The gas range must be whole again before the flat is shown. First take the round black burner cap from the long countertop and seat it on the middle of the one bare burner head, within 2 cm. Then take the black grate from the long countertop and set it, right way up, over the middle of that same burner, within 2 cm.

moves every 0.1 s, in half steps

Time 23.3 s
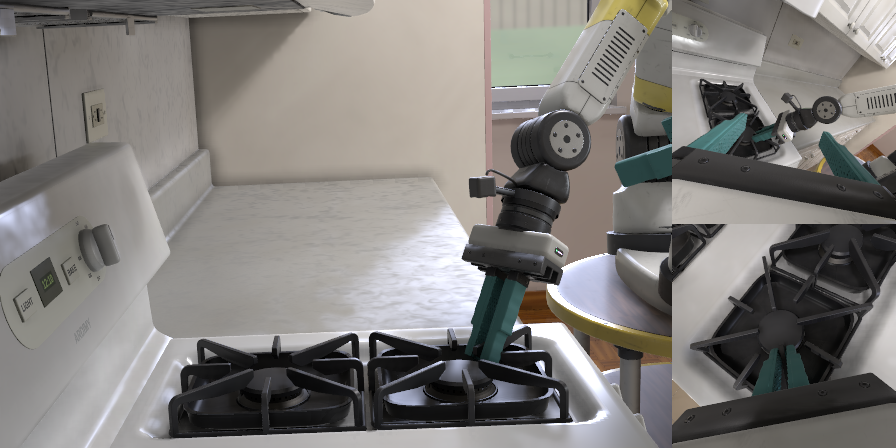C512 R539593508463585463429500571022e616477575 L577531482433535565561476575110e628464515

hold
hold
hold
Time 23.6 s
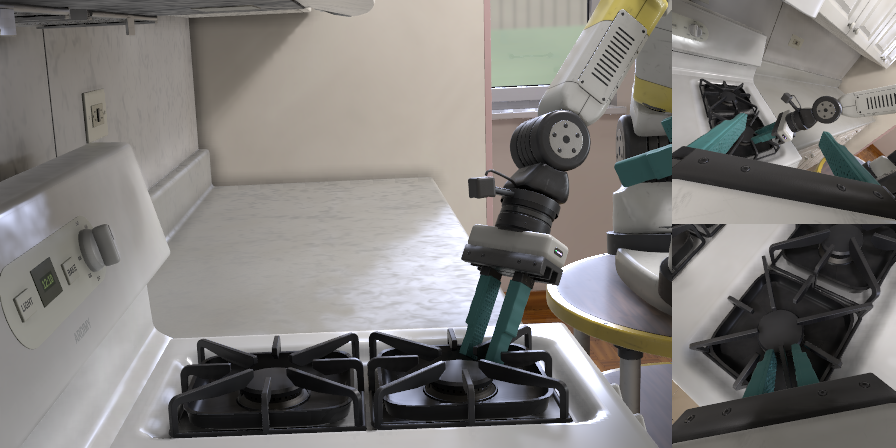C512 R539593508463585464429499571025e616477575 L577531482433535565561476575110e628464515

R503476509
R505452516
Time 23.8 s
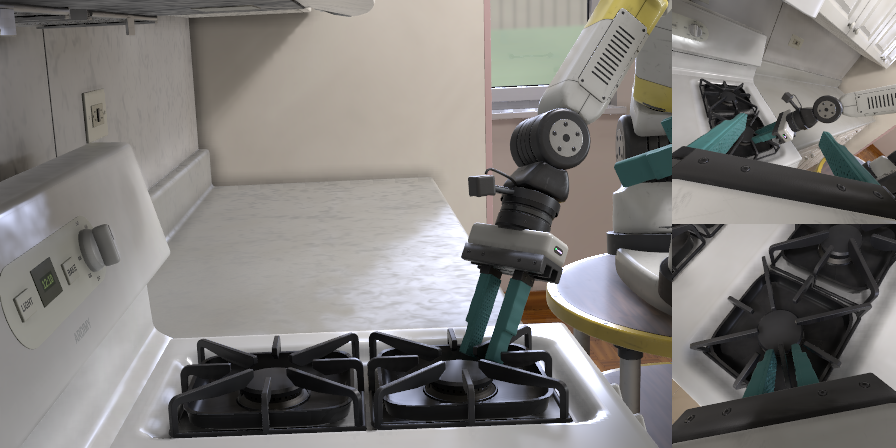C512 R539591509463585464429499571025e617476576 L577531482433535565561476575110e628464515

R511434524
R512424535500500500540
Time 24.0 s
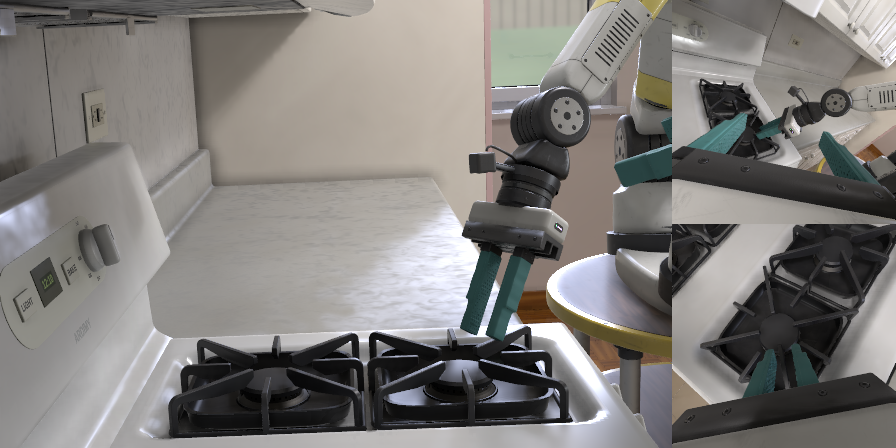C512 R540584511463585463429500571025e621473580 L577531482433535565561476575110e628464515

R514424548500500500540
R516432562502500501540
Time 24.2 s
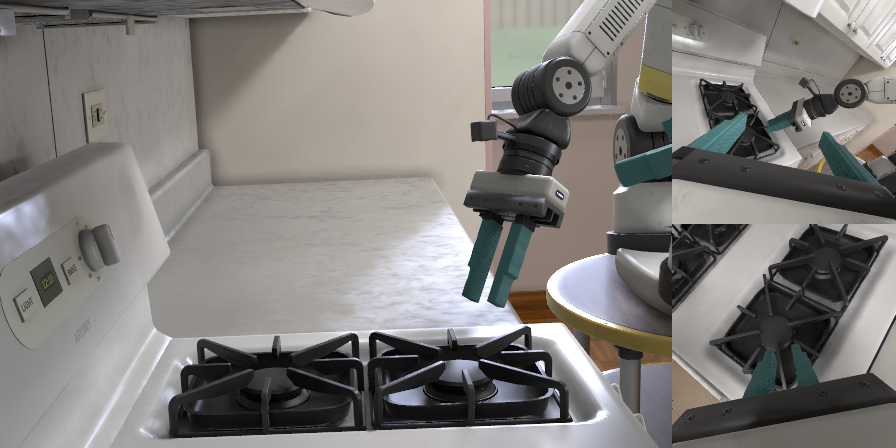C512 R541577514463585463429500571025e625468586 L577531482433535565561476575110e628464515

R519436567502500501540
R519440565500500500540
